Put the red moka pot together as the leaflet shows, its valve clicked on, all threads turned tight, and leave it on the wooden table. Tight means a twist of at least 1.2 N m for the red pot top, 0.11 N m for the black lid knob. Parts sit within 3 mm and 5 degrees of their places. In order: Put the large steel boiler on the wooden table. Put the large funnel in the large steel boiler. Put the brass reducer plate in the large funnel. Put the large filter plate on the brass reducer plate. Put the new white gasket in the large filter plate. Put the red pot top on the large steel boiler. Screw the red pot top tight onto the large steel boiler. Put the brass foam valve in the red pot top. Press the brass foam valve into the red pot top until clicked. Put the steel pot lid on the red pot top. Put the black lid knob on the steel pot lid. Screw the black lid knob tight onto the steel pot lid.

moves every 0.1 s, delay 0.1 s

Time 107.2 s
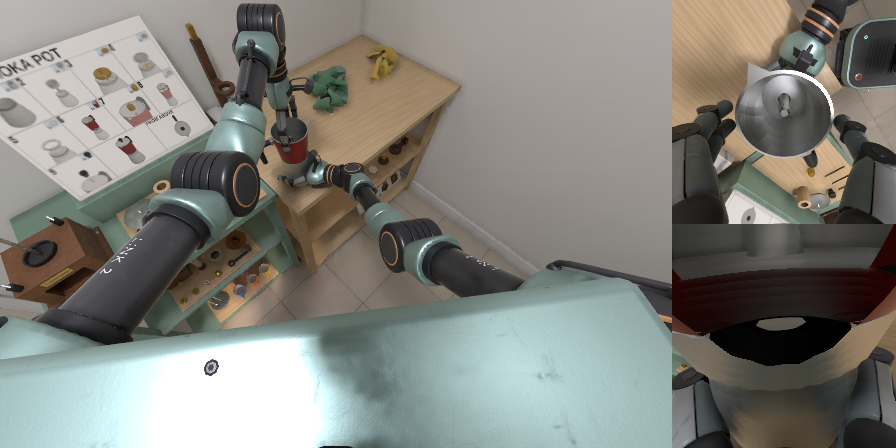C562 R459655386411525538540500592077t500450645i512544647m488544646e534606295 L466616384503600500506500400111t500565646i512437647m488437647e454572305

L500518498t500488502i500508502m500509502
L500511498t500496500i500505500m500506500
Lt500492499i500510499m500510499
Lt500506499i500508499m500508499
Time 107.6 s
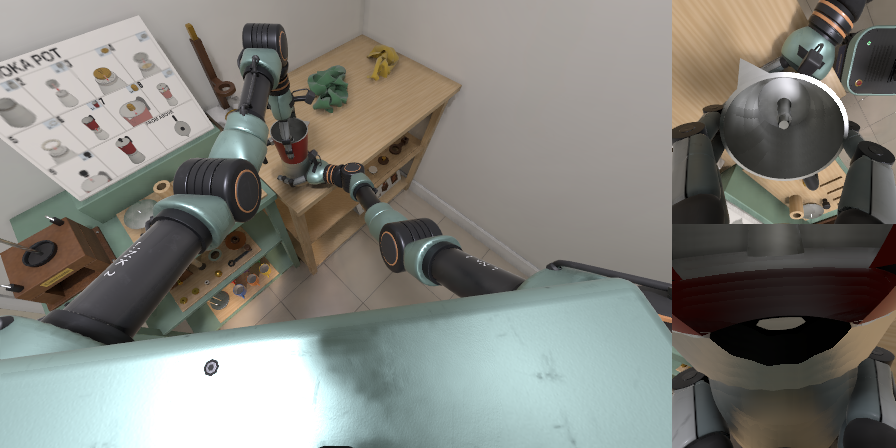C562 R459655386411525538540500592077t500450645i512544647m488544646e534606295 L466621384503600501508500400096t500557646i512443648m488444647e454574304

Lt500500501i500501500m500501500
Lt500487501i500506501m500507501
Lt500470500i500515501m500515501
Lt500470498i500520500m500520500
Lt500472497i500527498m500527498
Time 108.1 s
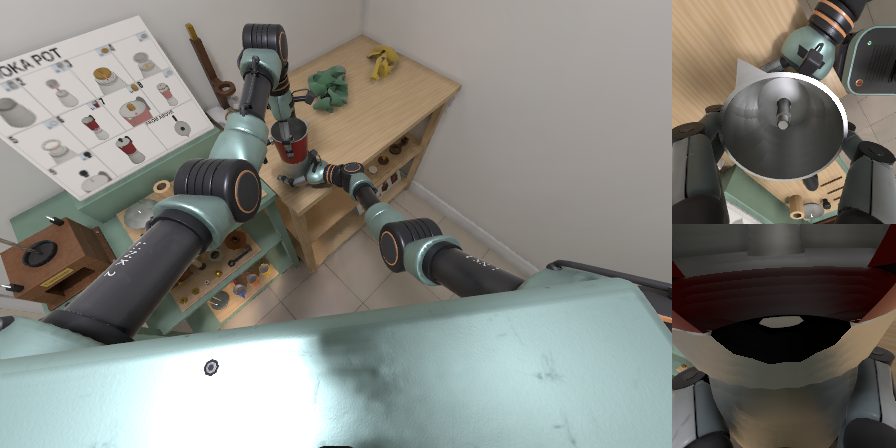C562 R459655387411525538540500592077t500450645i512544647m488544646e534606296 L466621384503600501508501400089t500553646i512447647m488447647e454575304

Lt500471496
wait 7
L500497498
hold
hold
L500497498499514500500
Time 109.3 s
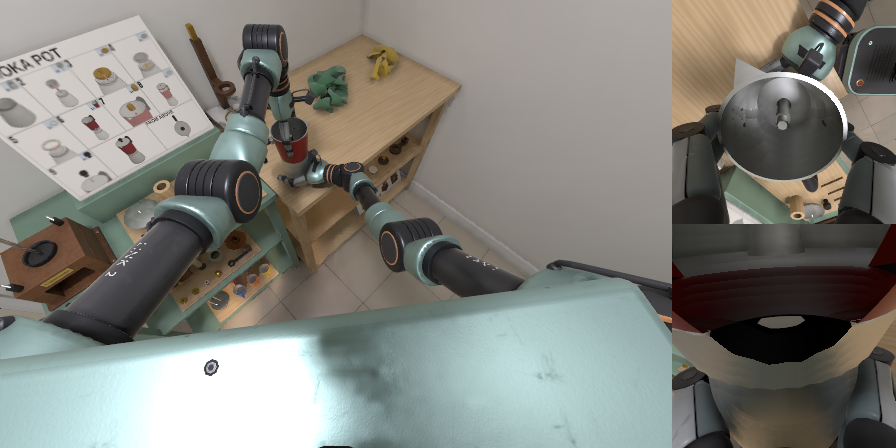C562 R459654387411525538540500592077t500450645i512544647m488544646e534606296 L466621384503600501508501400087t500552645i512447647m488448647e454575304

L500497498499529500500
L500498498499542500500
L500498497500550500500
L500497497500546500500
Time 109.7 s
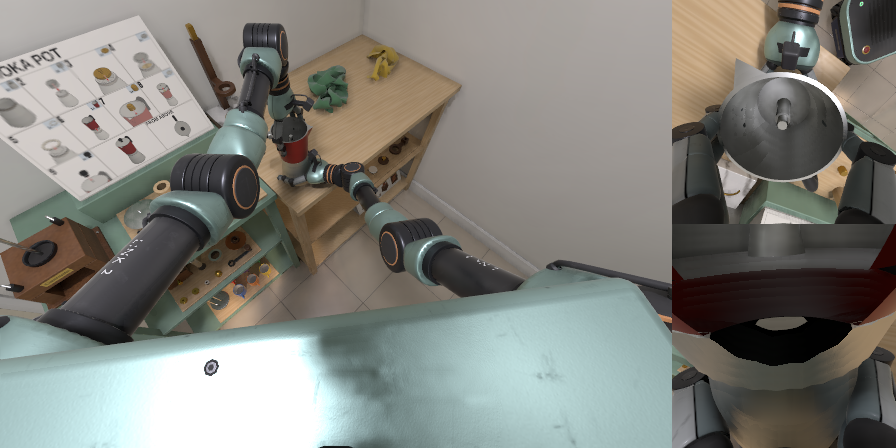C562 R459655387411525538540501592077t500450645i512544647m488544646e534606295 L466621384503600499453501412087t500552645i512447647m488448647e454573305

L500497497499539501500
L500497498499533501500
L500497497499531500500
L500497497500527501500
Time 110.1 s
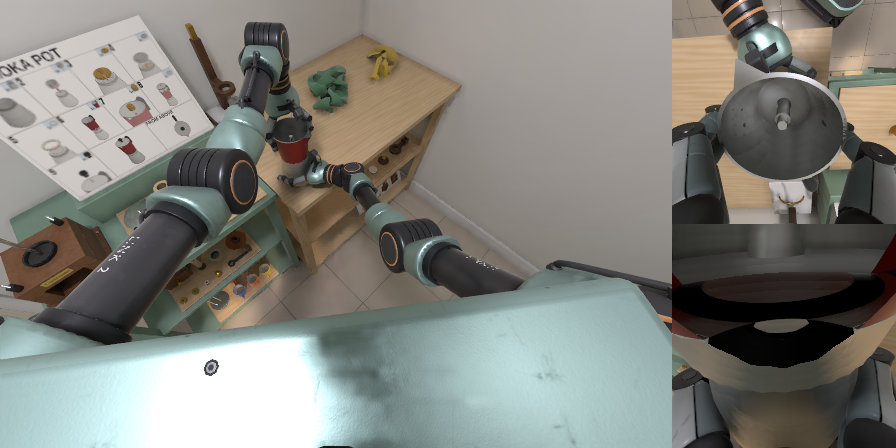C562 R459655387411525539540500592077t500450645i512544647m488544646e534606295 L466621384503600498415501447087t500552646i512447647m488448647e453570306

Rm500472497 L500497497500525501500
L500497497499522501500
L500497497499519501500
L500497497500518501500
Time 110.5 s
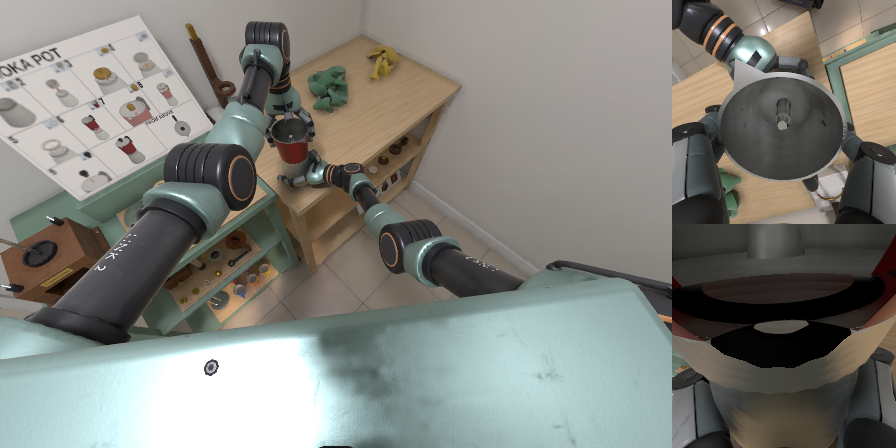C562 R459655387411524540541500591077t500450645i512544647m488544646e534606295 L466621384502600497403501477087t500552646i512447647m488448647e453568306

L500497497500516501500
L500497496500515501500
L500497496500514501500
L501497497500511501500
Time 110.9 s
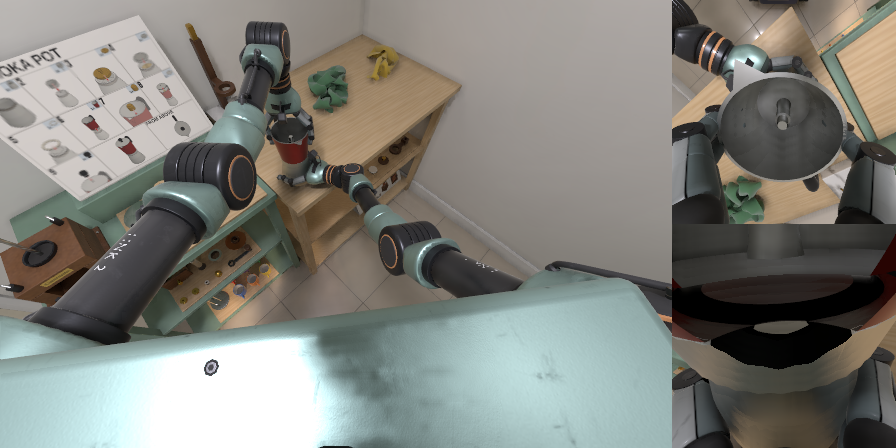C562 R459655387412524541542500591077t500450645i512543647m488544646e534607294 L466621384502600497400502494087t500552646i512447647m488448647e454569306

L501497497500508502500
L500497496500507502500
L500497496500507501500
L500497497500507501500
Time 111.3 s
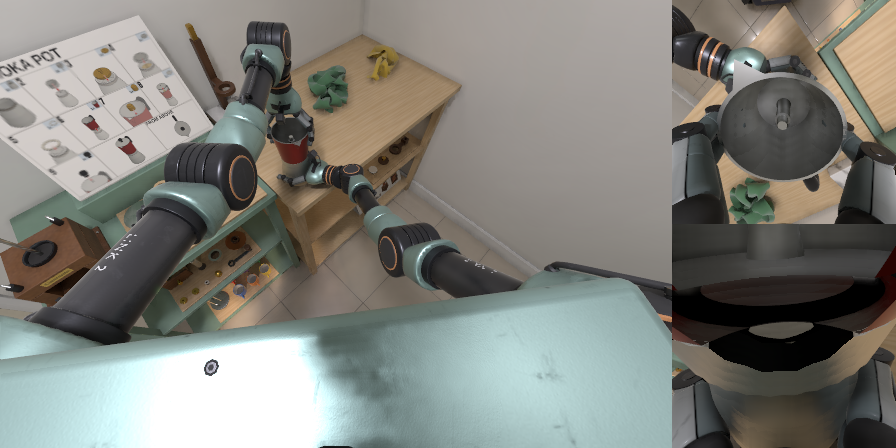C562 R459654387413524542543500590077t500450645i512544647m488544646e534607294 L466621384501600497400501500087t500552646i512447647m488448647e454569306

L500497497499507501500
L500497496499507501500
L500497496500508501500
L500497496500508502500
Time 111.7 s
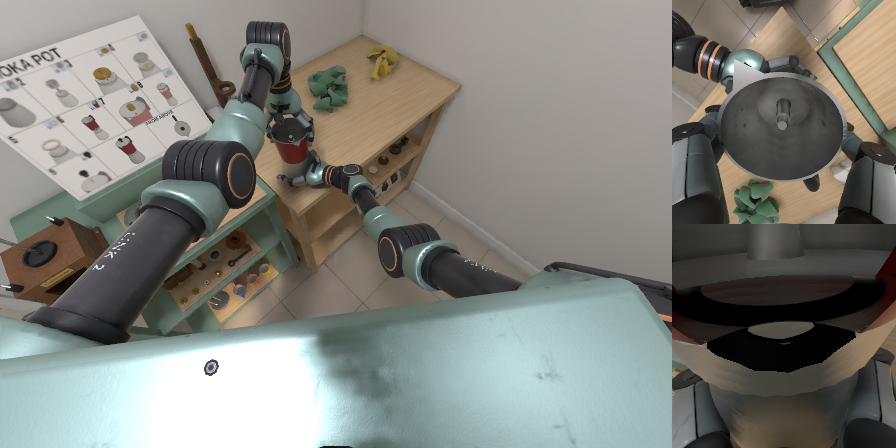C562 R459655387413524543544499590076t500450645i512544647m488543646e534607293 L466621384502600497400502505087t500552646i512447647m488448647e454568306

L500497496500508502500
R500498498500500500500 L500499497500499500500
hold
Ri500495501m500476498
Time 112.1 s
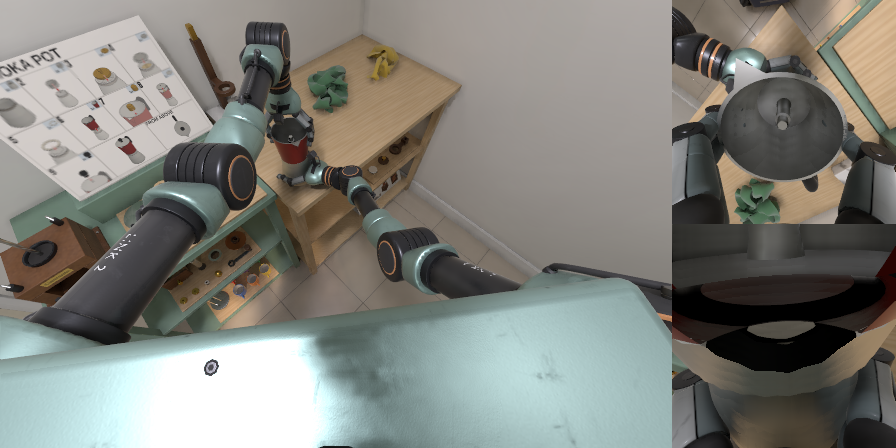C562 R459655387414524544546499589076t500450645i512544647m488543646e533608292 L466622384502600497400502503087t500552645i512448647m488448647e453569307

L500498498
hold
Rt500514500i500497501m500488500 Lt500485500i500513500m500513500
Rt500501500i500499500m500499500 Lt500499500i500500501m500500501
Rt500499500i500501500m500501500 Lt500501500i500499500m500499500
Rt500499500i500502500m500502500 Lt500502500i500498500m500498500
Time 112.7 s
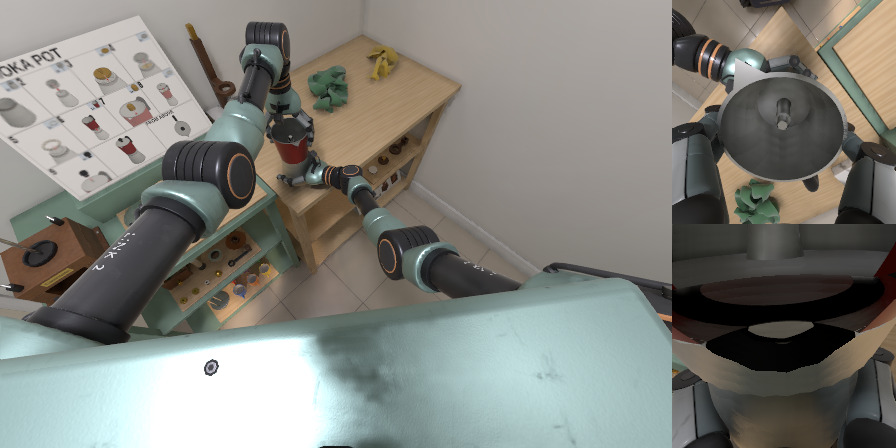C562 R459655387413524544545499589081t500447645i512545647m488545646e533608293 L466621384502600497400502504090t500553645i512446647m488447647e453568307

Rt500499500i500503500m500503500 Lt500503500i500497500m500497500
Rt500494501i500510500m500511501 Lt500506500i500494500m500494500
Rt500489501i500517499m500518500 Lt500507500i500496500m500495500
Rt500488500i500517499m500518499 Lt500505500
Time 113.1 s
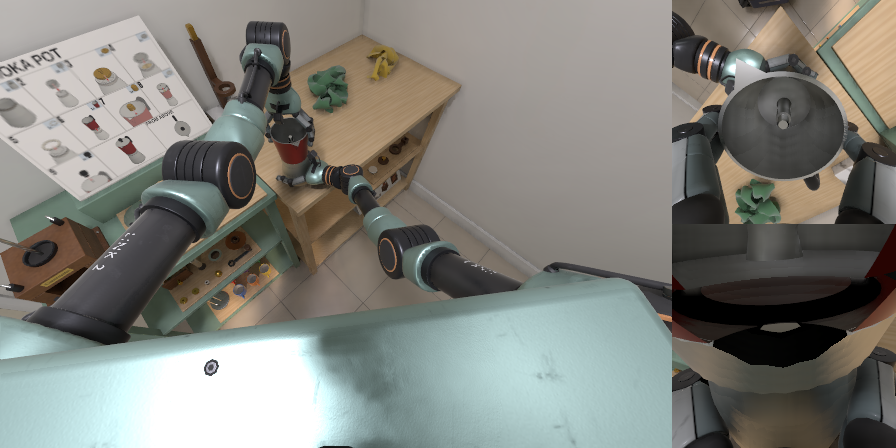C562 R459655387413524543544499590094t500442645i512552647m488552647e533607293 L466621384502600497400502505099t500559645i512442647m488442647e453568307

R500498499t500488499i500513498m500513498 Lt500501500
Ri500507499m500502500
Rt500495499m500496500
Rt500499500i500496501
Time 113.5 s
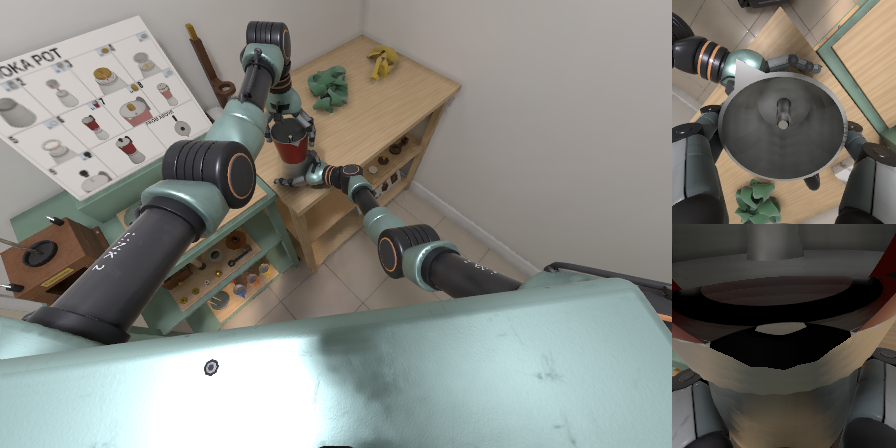C562 R459655387413524543544499590121t500429645i512568646m488566646e533607293 L466621384501600497400502505103t500561645i512441647m488441647e453568307

R505497497t500495499i500499501m500502500 L500496497t500505500i500494499m500494499
R512496493t500497500 L500491497
R520496489t500500501 L500483497i500495500
R527495486t500506501 L500475498m500498500
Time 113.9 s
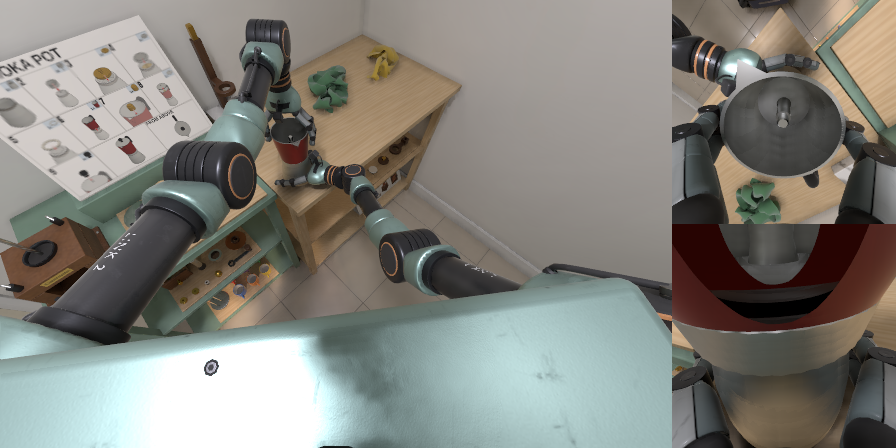C562 R462654386413525543544499590125t500425644i512567646m488566646e536612288 L466619384501600497400502505112t500565645i512436646m488436646e454568307

R531494485t500507501 L500475498
R530494485 L499481497
R526495487 L494484497503500498500
R518495491500501500500 L485484497507499497500
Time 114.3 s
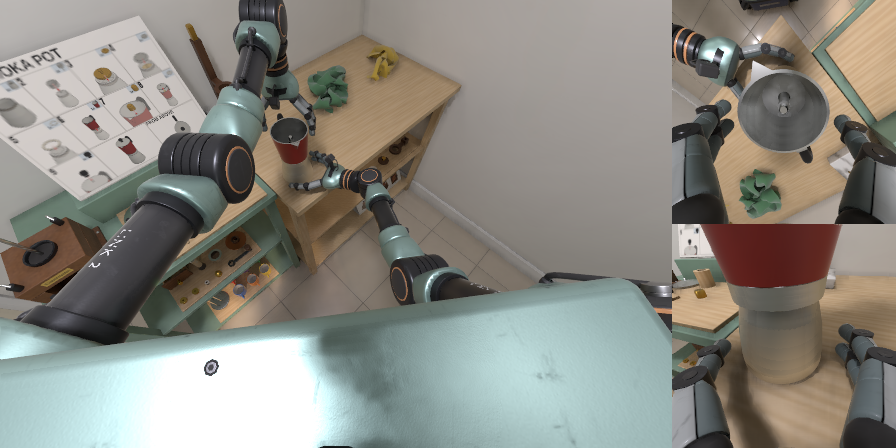C562 R475652380413525543544499590119t500432645i512567646m488567646e542619278 L465610384502600497400502505114t500566645i512435647m488435646e453567307

R514494494499502499500 L477485497509499496500t500493500i500505500m500506500
R517491493499504499500 L470490495511499496500t500487500i500512500m500512500
R523489491499505498500 L464495493514499496500t500488500m500512500
R532486487498507498500 L458501490515498496500i500511500m500512500
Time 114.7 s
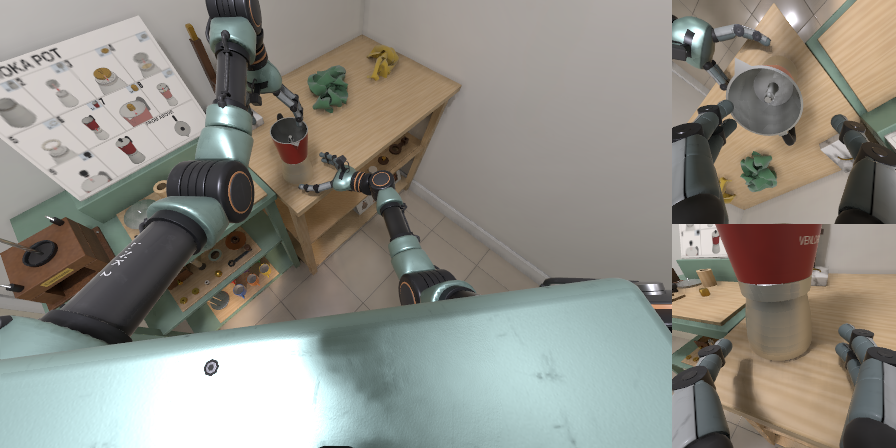C562 R483649377415527546548500588118t500432645i512567646m488567646e547622271 L455605383508599513400507504098t500557645i512442647m488443647e448583302

R541482484497509497500 L452507488515498497500t500496500i500511500m500512500
R546480482497510497500 L449514484512498499500t500497500i500512500m500512500
R548479482497510497500 L448520481508497501500t500495500i500512500m500512500
R549479482497510497500 L452524481503498502500t500492500i500512500m500512500
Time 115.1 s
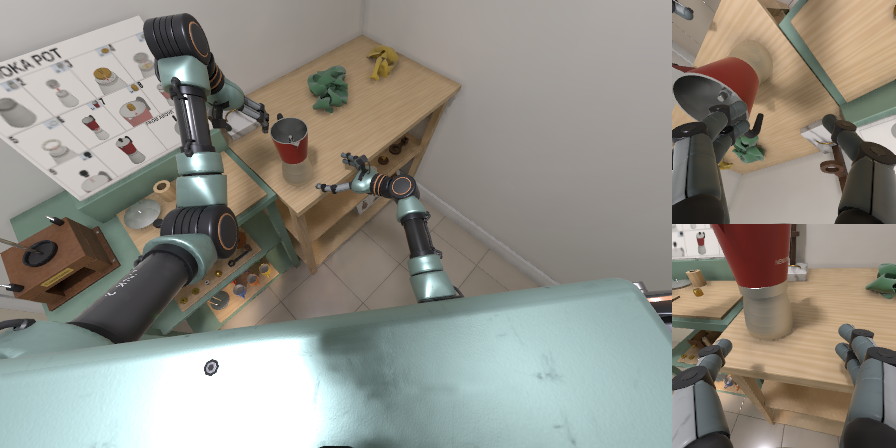C562 R499643372423532555558501582118t500432645i512567646m488567646e555626261 L437608379510594531401510503080t500552645i512454647m488455646e438596294

R552478482497511496500 L456528480499498503500t500491500i500512500m500512500
R551479482497511496500 L459531479495498504500t500491500i500512500m500512500
R549479482497511497500 L460535477491498504500t500491500i500512500m500511500
R544481484497510497500 L463537477488498504500t500488500i500505500m500505500
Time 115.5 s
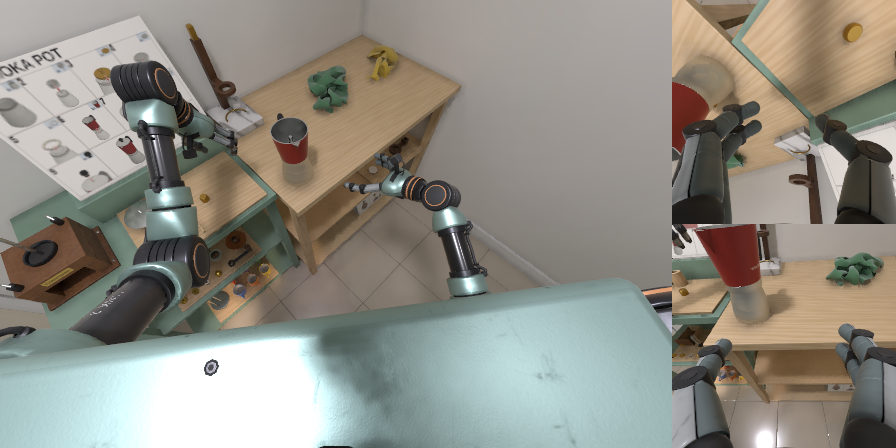C562 R521634365434540564570501571118t500432645i512567646m488567646e575625250 L417620370505595531400506500057t500543645i512467647m488469647e424605284

R538484486497509497500 L465538477486498503500t500488500i500506500m500505500
R529488489498507498500 L469536479486498502500t500488500i500503500
R519491493499504499500 L474533481487499502500t500497499i500506499m500505499
R510494496 L480528484489499502500t500488496i500512497m500511497
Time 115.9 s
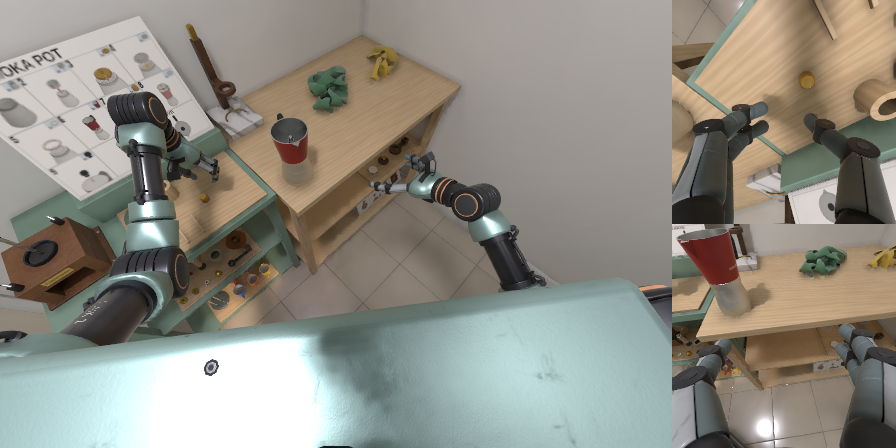C562 R539627359445545571579501561118t500432645i512567646m488567646e601614244 L400639360501600510400501496034t500528646i512476647m488476647e414606280

R503497498500501500500 L487520489493499501500t500496499i500503499m500502499
L492512494496500500500t500488497i500506498m500506498
L497505497t500503502i500494502m500494502
L500501499
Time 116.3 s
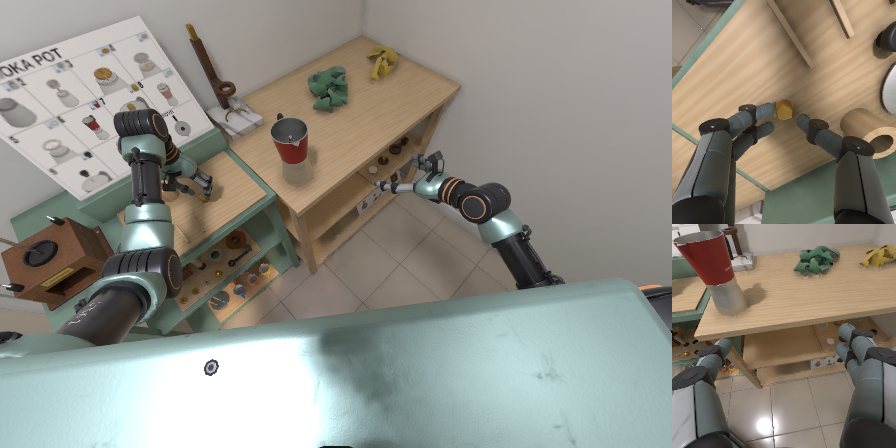C562 R541626358446545571580501560118t500432645i512567646m488567646e602613244 L395647355500600500400500496021t500521643i512482645m488482645e413605279

hold
L500499499i500497500
hold
hold
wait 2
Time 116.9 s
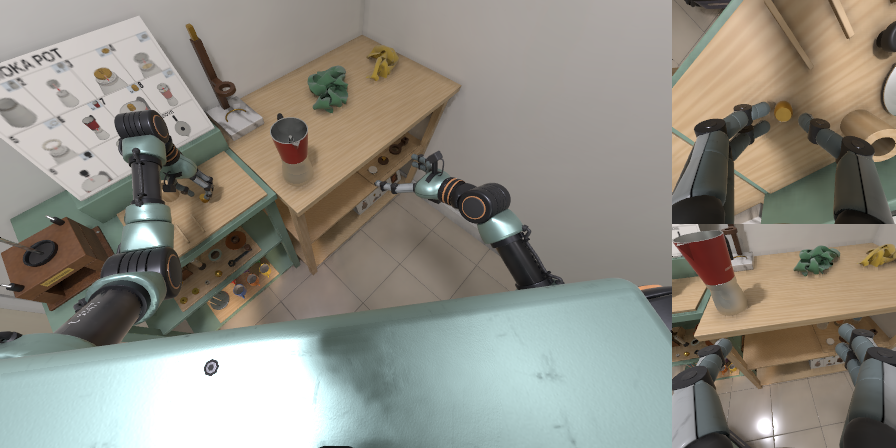C562 R540626358446545571580501560118t500432645i512567646m488567646e602613244 L395647355500600500400500496031t500524645i512476646m488477647e413605280

hold
R499500500 L500500500
hold
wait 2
L499502500500499500500
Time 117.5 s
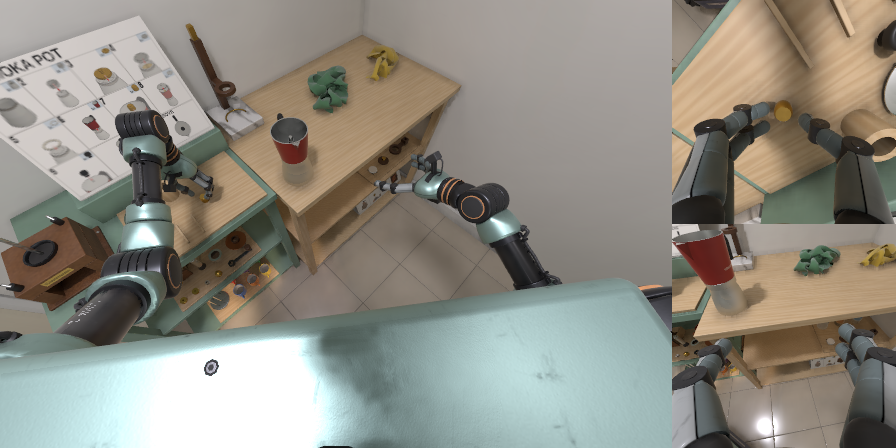C562 R540627359446545571580501560118t500432645i512567646m488567646e601614244 L395647356500600500400500496031t500524645i512476646m488477647e413605280

L499506500
L499510501500499500500
L499513501
L499510500
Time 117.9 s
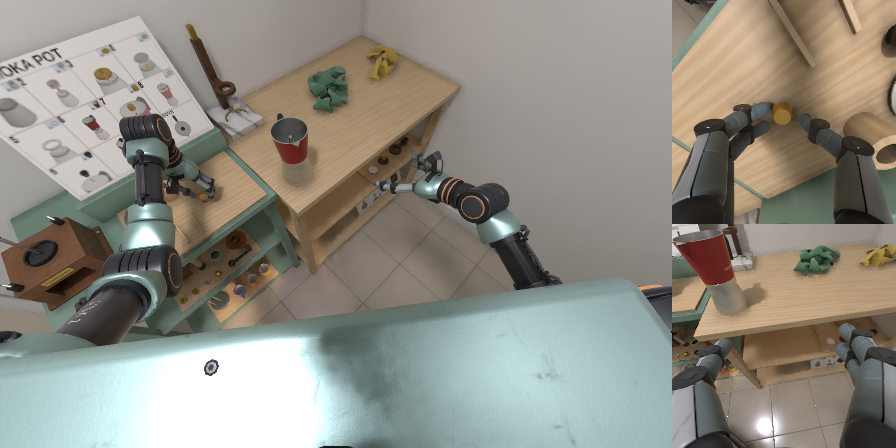C562 R540627359446545571580501560118t500432645i512567646m488567646e601614244 L394651356500600500400500494031t500524645i512476646m488477647e413605280

L500505499
L500502499
L500500499
hold
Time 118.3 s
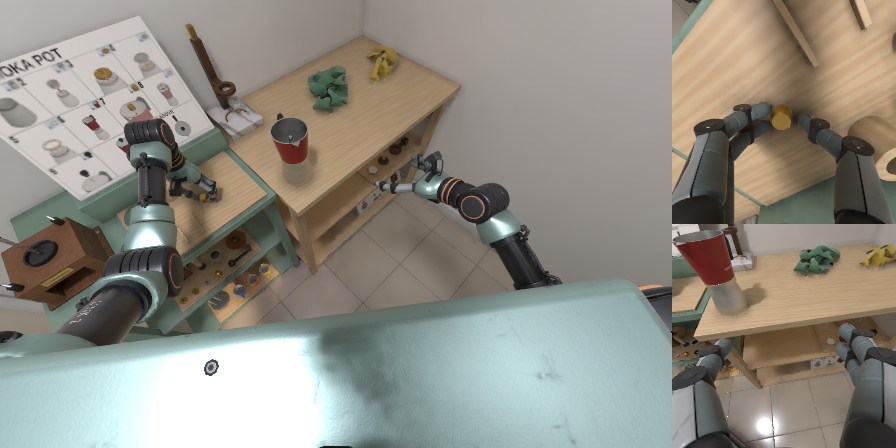C562 R540627359446545571580501560118t500432645i512567646m488567646e601614244 L394653357500600500400500494031t500524645i512476646m488477647e414605280

Lt500496500i500504500m500504500
Lt500492500i500508500m500507500
Lt500493498i500505499m500506498
Lt500498500i500502500m500503500
Lm500504500
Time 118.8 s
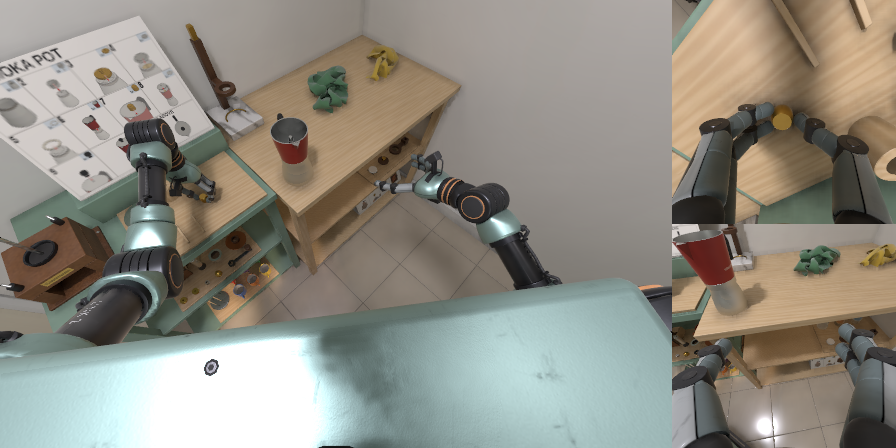C562 R540627359446545571580501560118t500432645i512567646m488567646e601614244 L394653356500600500400500494019t500518645i512482646m488483646e414605280

Lt500502501i500499501
Lt500500501i500501500m500502500
Lt500491497i500507498m500506498
Lt500487495i500510497m500508497
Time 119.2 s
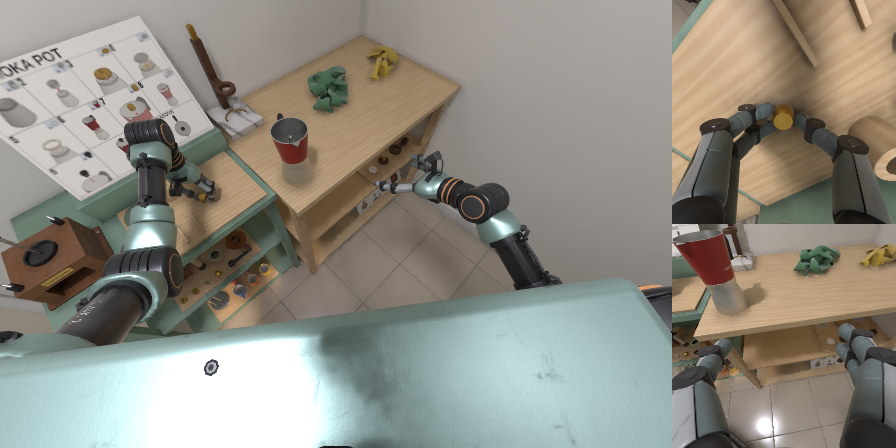C562 R540627359446545571580501560118t500432645i512567646m488567646e601614244 L394653356500600500400500494020t500520646i512481647m488484647e414605280

Li500509497
L500498499t500487495i500511496m500510496
L500495499t500485494i500513495m500512495
L500491499t500484493i500515494m500513494
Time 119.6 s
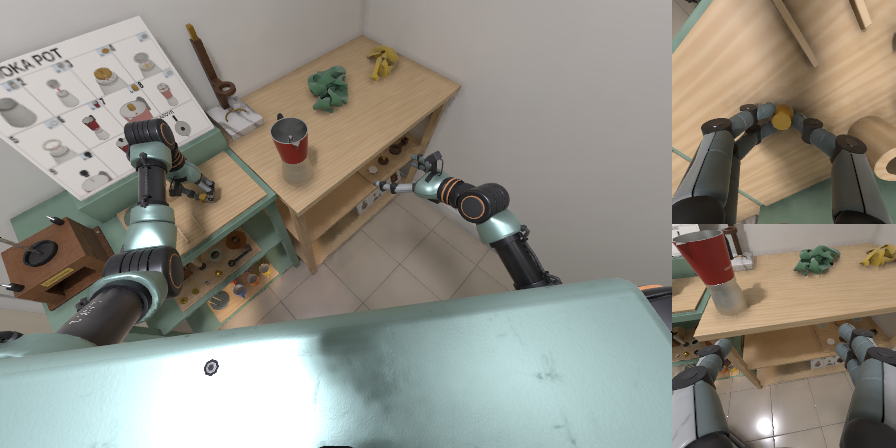C562 R540627359446545571580501560118t500432645i512567646m488567646e602614244 L394653356500600500400500494015t500516644i512483646m488486646e414605280

L500486499t500482492i500517494m500515494
L500485499
L500490499500499500500i500517493
Lt500481491i500517493m500515494
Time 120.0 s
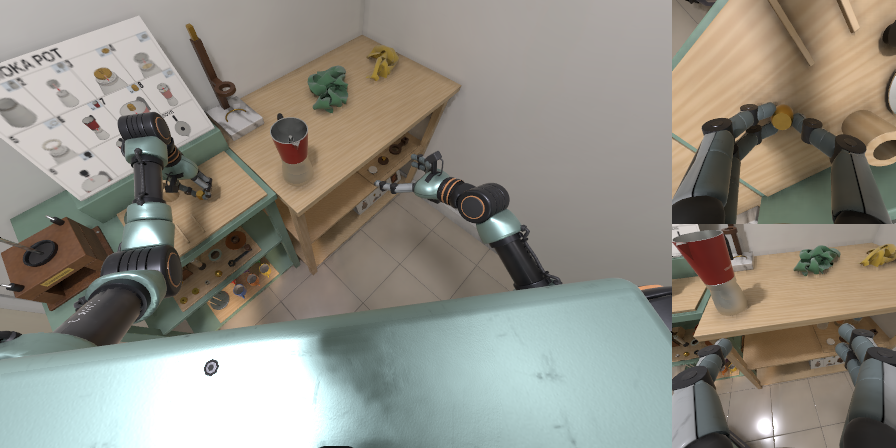C562 R540627359446545571580501560118t500432645i512567646m488567646e601614244 L394648356500600500400500494014t500516644i512483646m488487645e413604280

Lt500480491i500518493
hold
L500498499t500479490i500519492m500516493
L501493499
L502486500501501500500t500478490i500520492m500517493
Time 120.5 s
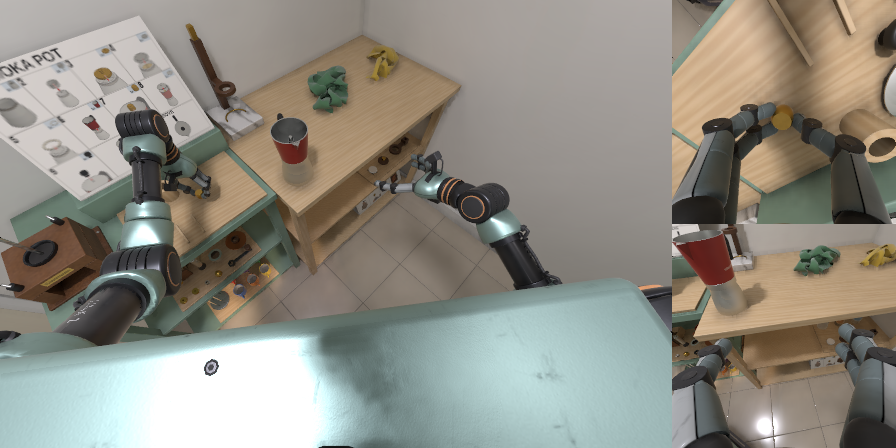C562 R540627359446545571580501560118t500432645i512567646m488567646e602614244 L394648356500600500400500494014t500516644i512484646m488487645e413604280

L508477505505504501500t500478489i500520491
L515468510509506501500t500477489m500518492
L524464515512509500500t500477488i500521491
L531464519514512500500t500476488
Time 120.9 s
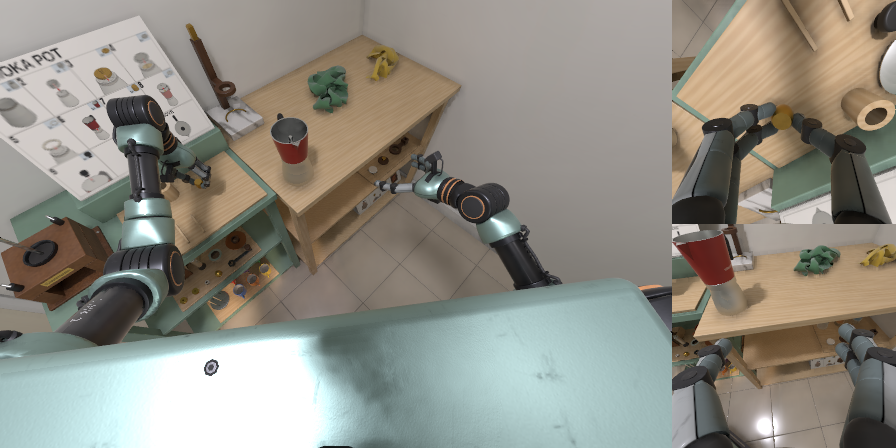C562 R540627359446545571580501560118t500432645i512567646m488567646e602614244 L399637360499600509400499500013t500516644i512484646m488487646e414605281

R500499499 L537466522516514500500i500522490m500519491
L541467523515514500500
L544469522512515501500
L548469523510517501500
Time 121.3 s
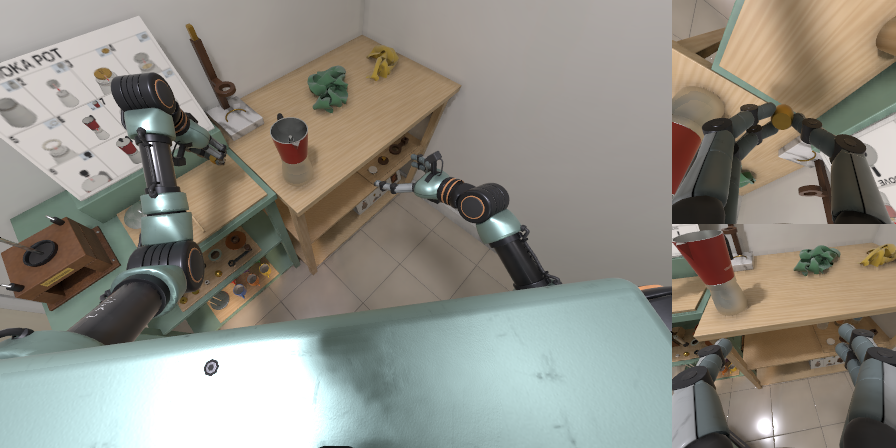C562 R540627359446545571580501560118t500432645i512567646m488567646e601614244 L416622371503595531402496520013t500516644i512484646m488487645e422605283

L549472520504516502500
L551475518499516503500
L554476517494518505500
L556478515489518507500
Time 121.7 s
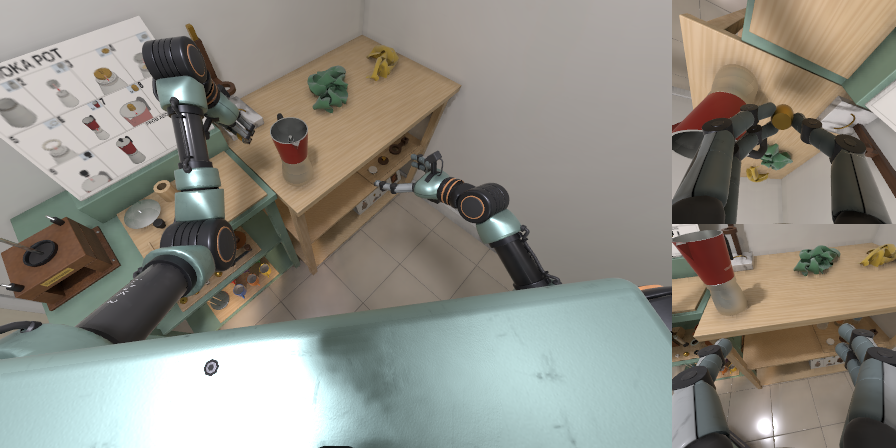C562 R540627359446545571580501560118t500432645i512567646m488567646e601614244 L440610381507595531412491547013t500516644i512484646m488487645e442595295

L551483510486516508500
L544490506486514508500
L536498504487512507500
L528506502489510506500
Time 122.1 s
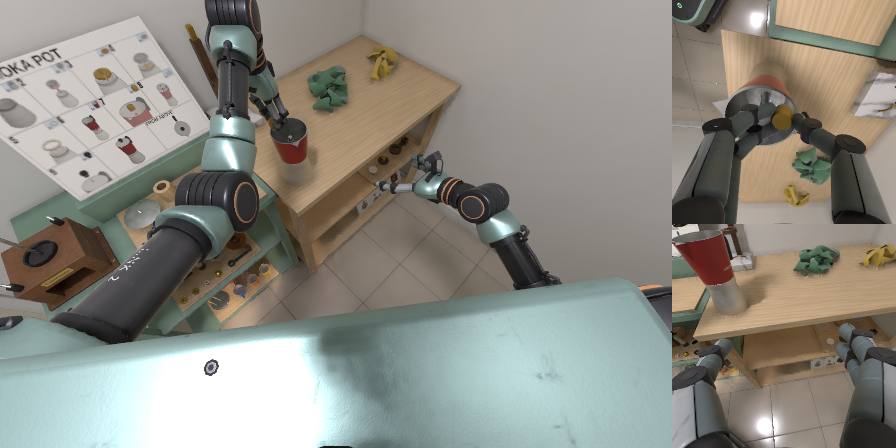C562 R540627358446545571580501560118t500432645i512567646m488567646e601614244 L460606384500600509426494567013t500516644i512484646m488487645e453575305

L519512500492507504500
L509516499
L502514499499501500500
L499507498
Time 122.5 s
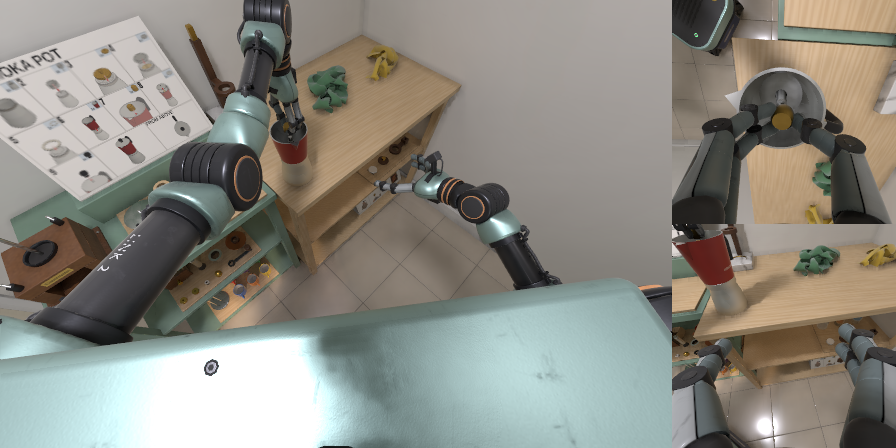C562 R540627358446545571580501560118t500432645i512567646m488567646e601614244 L466612385496600501431497572013t500516644i512484646m488487645e455568306

L499501499
hold
hold
hold
hold
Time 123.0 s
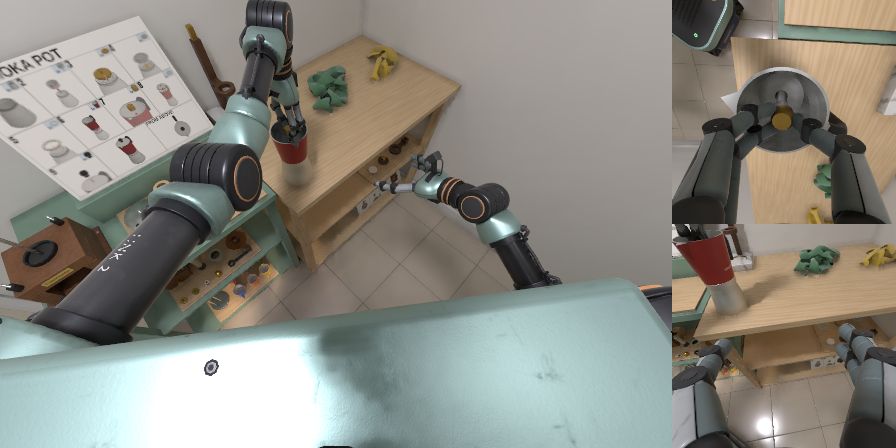C562 R540627358446545571580501560118t500432645i512567646m488567646e601614244 L466613385497600501431497572013t500516644i512484646m488487645e455568306

hold
hold
L498499497
hold
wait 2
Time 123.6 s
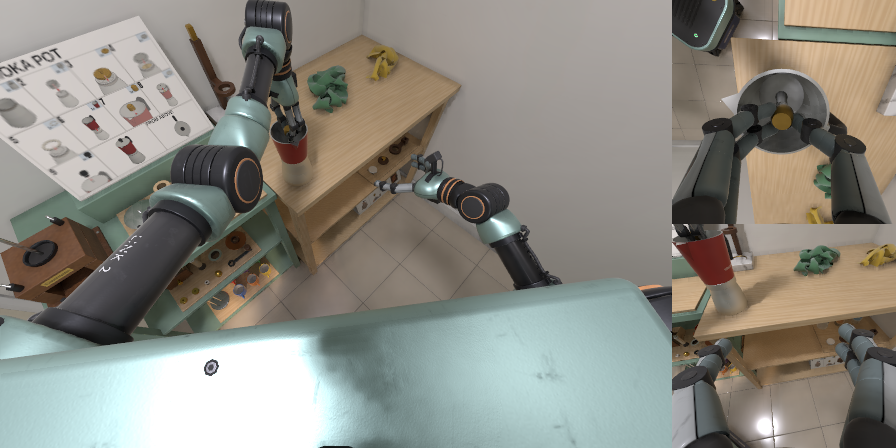C562 R540627358446545571580501560118t500432645i512567646m488567646e601614244 L465613384497600501431497572013t500516644i512484646m488487645e455569306

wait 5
L499502498500500501500
L499506499500499501500i500523489m500518492
L499508499
L499508499
L499508498
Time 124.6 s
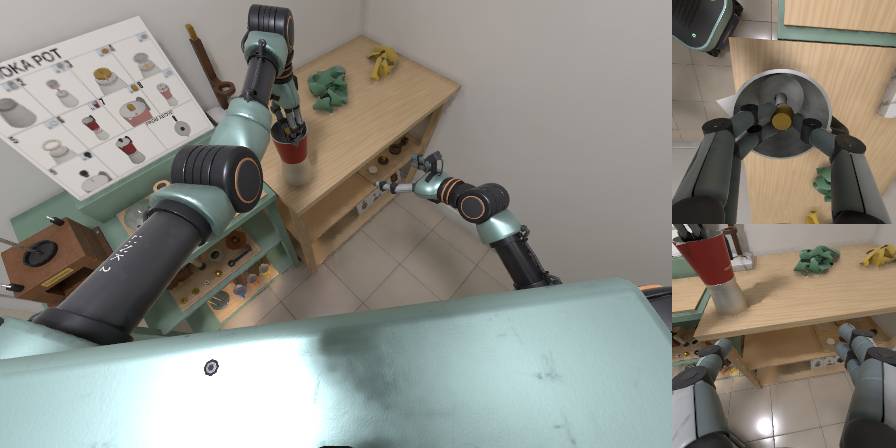C562 R540627358446545571580501560118t500432645i512567646m488567646e601614244 L465615385496600501430496571013t500516644i512484646m488487645e455569306

L499510498
L499513498
L499515498
L498516498t500475487i500519493
